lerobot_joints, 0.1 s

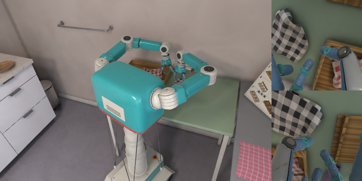R joints 87 35 -73 86 92 -83 -87, 489 -60 143, 1 12 -99, -91 41 4, 23, tips 0 -18 123, 97 0 108, 0 18 123, -96 0 108. L joints 93 34 -82 81 101 -77 51, 499 58 145, -1 -11 -99, -97 24 -2, 22, tips 0 18 123, 96 0 108, 0 -18 124, -92 0 112. Torso joints 423. Base. Camera -641 -758 1095, 54 57 -62, 67 -73 -9
{"right_j1.pos": 86.9, "right_j2.pos": 34.5, "right_j3.pos": -73.0, "right_j4.pos": 86.1, "right_j5.pos": 92.5, "right_j6.pos": -82.7, "right_j7.pos": -87.2, "right_grip.pos": 18, "right_thumb_x.pos": 0.0, "right_thumb_y.pos": -18.1, "right_thumb_z.pos": 122.9, "right_index_x.pos": 96.7, "right_index_y.pos": 0.0, "right_index_z.pos": 108.0, "right_middle_x.pos": 0.0, "right_middle_y.pos": 17.8, "right_middle_z.pos": 123.2, "right_ring_x.pos": -95.6, "right_ring_y.pos": 0.0, "right_ring_z.pos": 108.4, "left_j1.pos": 93.4, "left_j2.pos": 33.9, "left_j3.pos": -82.0, "left_j4.pos": 81.4, "left_j5.pos": 100.6, "left_j6.pos": -77.5, "left_j7.pos": 51.0, "left_grip.pos": 18, "left_thumb_x.pos": 0.0, "left_thumb_y.pos": 18.1, "left_thumb_z.pos": 123.2, "left_index_x.pos": 96.1, "left_index_y.pos": 0.0, "left_index_z.pos": 108.3, "left_middle_x.pos": 0.0, "left_middle_y.pos": -17.8, "left_middle_z.pos": 123.5, "left_ring_x.pos": -92.2, "left_ring_y.pos": 0.0, "left_ring_z.pos": 112.1, "t1.pos": 422.7, "forward.pos": 0.0, "left.pos": 0.0, "turn_left.pos": 0.0}

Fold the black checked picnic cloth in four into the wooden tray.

{"right_j1.pos": 87.0, "right_j2.pos": 34.3, "right_j3.pos": -73.1, "right_j4.pos": 85.9, "right_j5.pos": 92.4, "right_j6.pos": -82.8, "right_j7.pos": -87.1, "right_grip.pos": 18, "right_thumb_x.pos": 0.0, "right_thumb_y.pos": -18.5, "right_thumb_z.pos": 123.3, "right_index_x.pos": 97.0, "right_index_y.pos": 0.0, "right_index_z.pos": 107.8, "right_middle_x.pos": 0.0, "right_middle_y.pos": 17.7, "right_middle_z.pos": 123.3, "right_ring_x.pos": -95.8, "right_ring_y.pos": 0.0, "right_ring_z.pos": 108.0, "left_j1.pos": 93.3, "left_j2.pos": 34.2, "left_j3.pos": -81.9, "left_j4.pos": 81.9, "left_j5.pos": 100.5, "left_j6.pos": -77.3, "left_j7.pos": 51.0, "left_grip.pos": 18, "left_thumb_x.pos": 0.0, "left_thumb_y.pos": 18.7, "left_thumb_z.pos": 123.3, "left_index_x.pos": 96.2, "left_index_y.pos": 0.0, "left_index_z.pos": 108.2, "left_middle_x.pos": 0.0, "left_middle_y.pos": -18.2, "left_middle_z.pos": 123.7, "left_ring_x.pos": -96.1, "left_ring_y.pos": 0.0, "left_ring_z.pos": 108.1, "t1.pos": 422.7, "forward.pos": 1.3, "left.pos": 2.2, "turn_left.pos": -2.4}
